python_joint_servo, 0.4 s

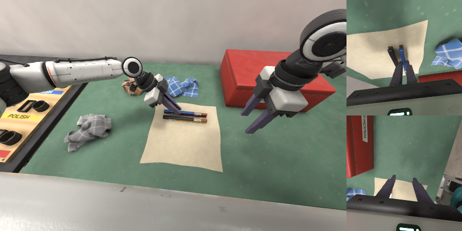R joints 99 55 -92 119 97 -92 -25, 390 -221 923, 1 0 -100, -100 1 -1, 60. L joints 82 37 -96 92 111 -50 -48, 484 22 833, -1 -62 -79, 100 -2 0, 12. Torso joints 310. Base. Head 6 54. Camera 142 7 1268, 58 6 -81, 10 -99 0
right.servo_j([1.734, 0.961, -1.599, 2.083, 1.700, -1.612, -0.437])
right.gripper.move(0.060)
left.servo_j([1.430, 0.651, -1.681, 1.610, 1.933, -0.872, -0.831])
left.gripper.move(0.012)
torso.move(0.310)
base.move(0.000, 0.000, 0.000)
head.move(0.101, 0.949)

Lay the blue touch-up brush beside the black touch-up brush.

left.servo_j([1.422, 0.649, -1.681, 1.605, 1.930, -0.868, -0.835])
left.gripper.move(0.006)
